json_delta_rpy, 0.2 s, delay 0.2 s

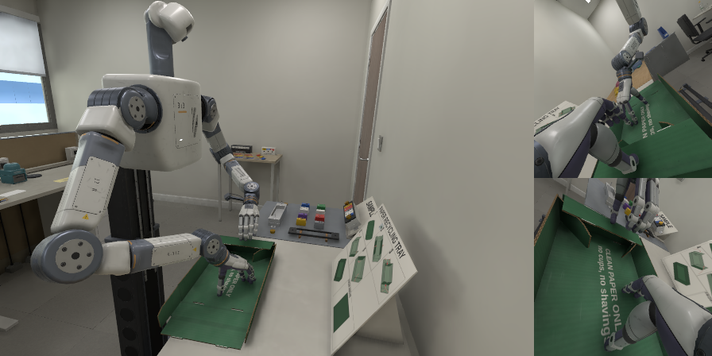R 299 -73 15, 1 0 -100, 54 84 1, 92, tips 14 -5 125, 21 97 127, 3 107 124, -13 102 122, -28 102 104. L 282 102 96, 10 -47 -88, -17 86 -48, 65, tips 14 -4 124, 21 -84 125, 4 -84 125, -13 -84 122, -27 -87 109. Base. Camera 558 -808 588, -20 94 -26, 98 21 3

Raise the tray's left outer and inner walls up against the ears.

{"right": {"grip": 0.80, "thumb": {"thumb_x": 0.0, "thumb_y": -1.5, "thumb_z": -0.1}, "middle": {"middle_x": 0.5, "middle_y": 1.3, "middle_z": -0.4}}, "left": {"position": {"x": -0.2, "y": 2.1, "z": -3.2}, "grip": 0.79, "thumb": {"thumb_x": 0.7, "thumb_y": -3.0, "thumb_z": 0.0}}}
